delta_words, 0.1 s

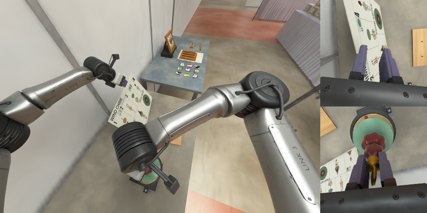R -52 391 66, 0 100 -1, -45 -1 -89, 21. L -213 396 473, 25 84 48, 89 0 -46, 25. Base. Camera 749, 0 79 61, 100 0 0

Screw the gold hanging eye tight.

R down 3 cw 27 close 9 L right 0
